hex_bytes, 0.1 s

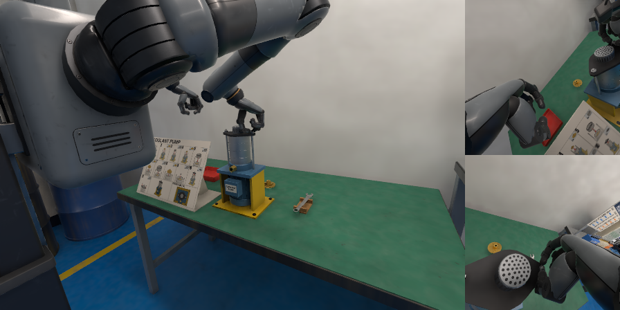R 64 147 804, 1 100 -1, 96 -1 29, 3, tips 17 31 107, 25 59 108, 6 44 74, -13 40 66. L -188 75 975, 0 100 1, -80 0 -60, 6, tips 17 -30 108, 25 -62 109, 6 -44 75, -13 -40 67. Base. Camera 456, -2 27 96, 100 8 0

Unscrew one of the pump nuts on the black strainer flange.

8008008007FF8007EBFFF80080080080081180A800800800800800800800800800800800800F09800800800800800800800800800800800800800800800
